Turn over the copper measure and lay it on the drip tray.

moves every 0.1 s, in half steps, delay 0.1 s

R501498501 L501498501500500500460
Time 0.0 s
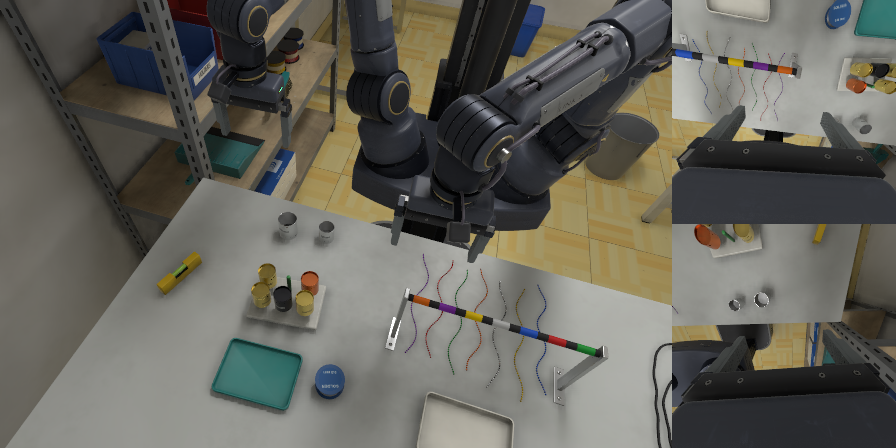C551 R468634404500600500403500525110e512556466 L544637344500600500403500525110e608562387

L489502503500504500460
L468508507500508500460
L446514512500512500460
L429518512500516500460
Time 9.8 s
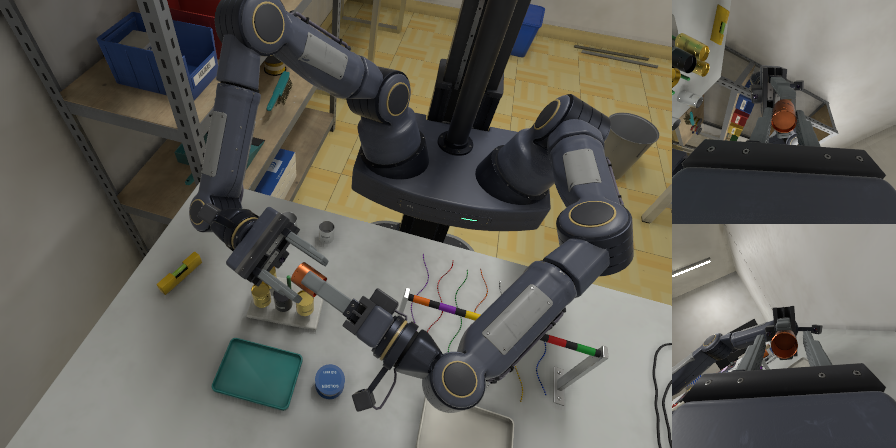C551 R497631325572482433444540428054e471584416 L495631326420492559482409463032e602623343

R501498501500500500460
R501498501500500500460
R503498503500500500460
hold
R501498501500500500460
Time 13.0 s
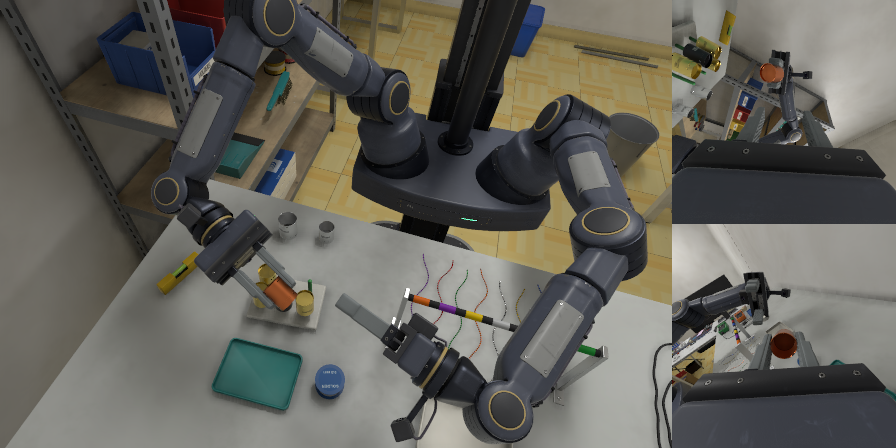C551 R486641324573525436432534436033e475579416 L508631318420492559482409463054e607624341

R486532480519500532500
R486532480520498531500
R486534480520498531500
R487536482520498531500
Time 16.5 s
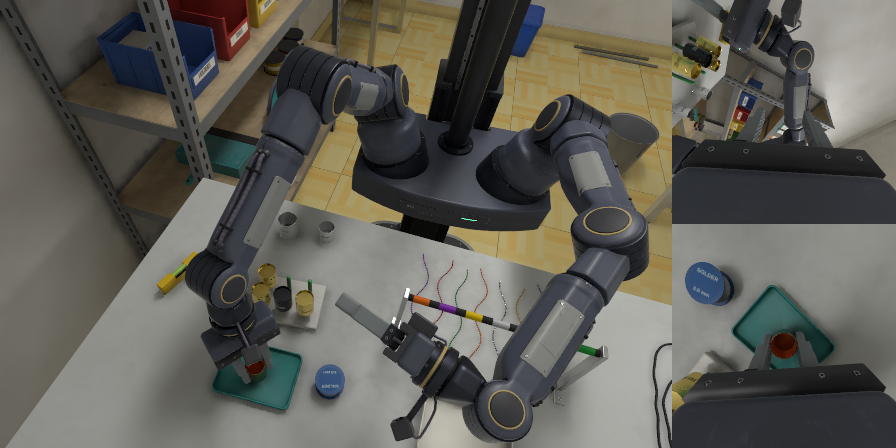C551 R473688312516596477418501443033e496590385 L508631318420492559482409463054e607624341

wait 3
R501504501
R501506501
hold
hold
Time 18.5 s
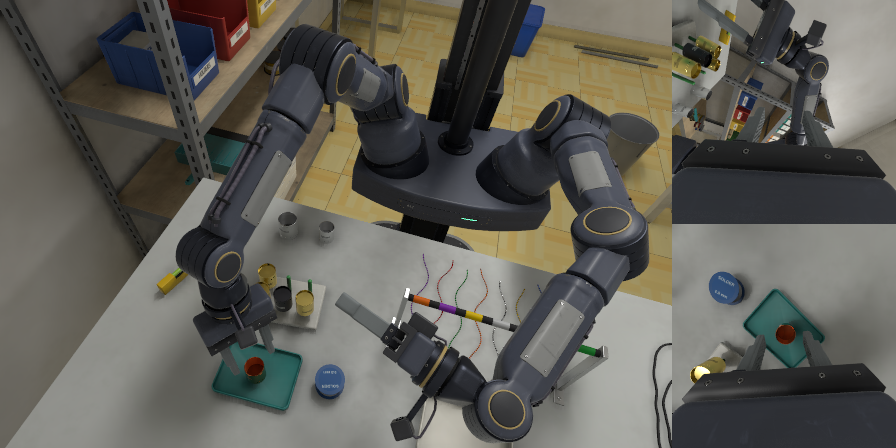C551 R472673314516596477418500443054e497584389 L508631318420492559482409463054e607624341

R497440509e506484514
R497458506
R500480503
hold
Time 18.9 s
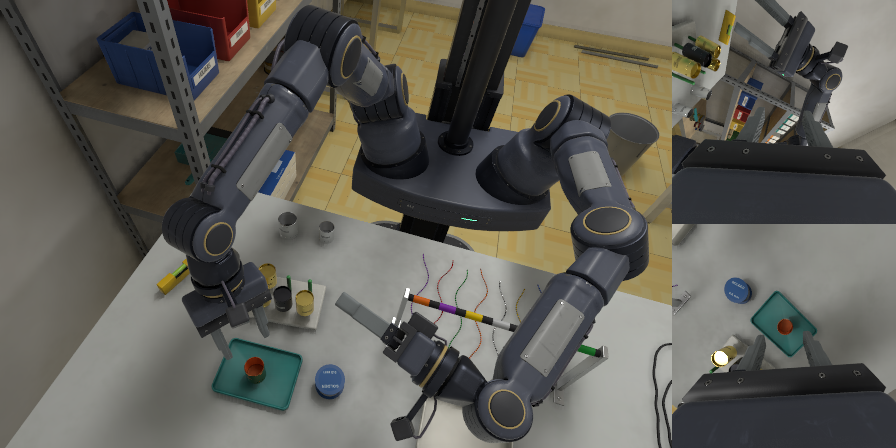C551 R471662315516596477418500443054e499579393 L508631318420492559482409463054e607624341

hold
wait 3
R503500503
hold
hold
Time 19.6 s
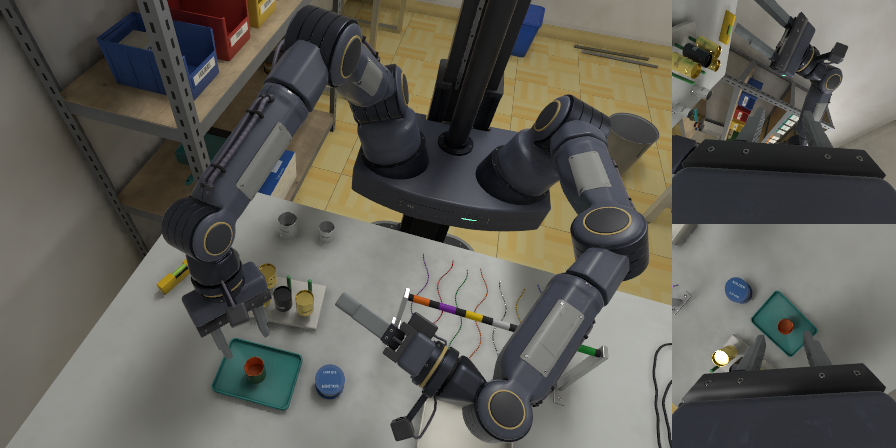C551 R471662315516596477418500443054e499579393 L508631318420492559482409463054e607624341

hold
hold
hold
hold
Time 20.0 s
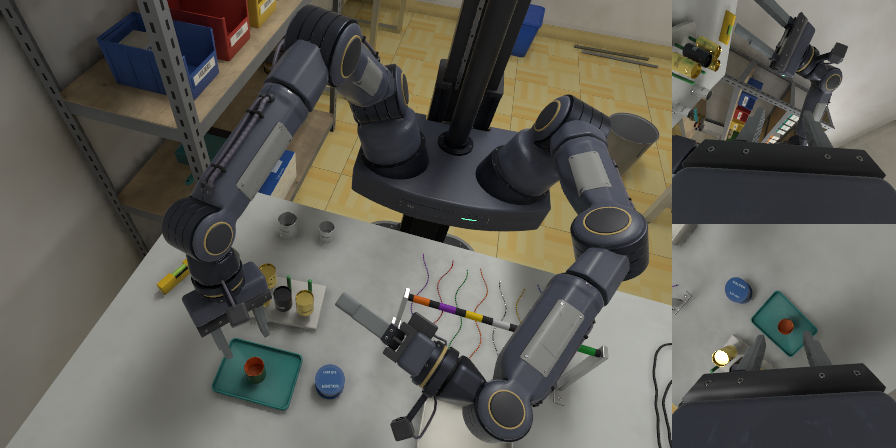C551 R471662315516596477418500443054e499579393 L508631318420492559482409463054e607624341

hold
hold
hold
hold
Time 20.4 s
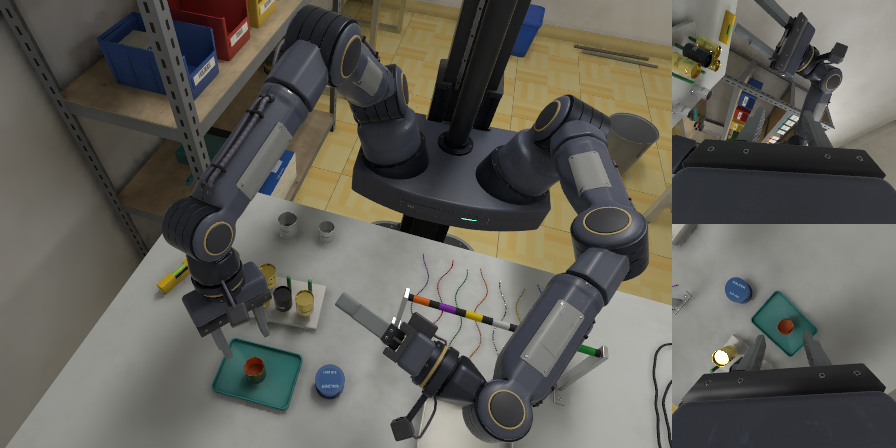C551 R471662315516596477418500443054e499579393 L508631318420492559482409463054e607624341

done
